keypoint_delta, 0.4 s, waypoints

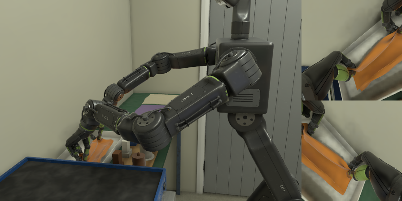R -253 499 1142, 7 100 0, -100 7 -5, 1, tips 14 43 124, 22 60 125, 6 58 127, -10 43 56, -22 42 51. L -271 499 948, 13 99 -3, 96 -14 -24, 0, tips 14 -41 124, 25 -51 126, 7 -49 125, -10 -43 56, -22 -42 51. Base. Camera 532, -1 28 96, 100 2 0

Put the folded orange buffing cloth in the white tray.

R499500500544496502457502497t501472501i502518501m500521499r500498508l500498506 L497499500543495491456506513t501527500i500471499m499472499r500502510l501503507 B500500500
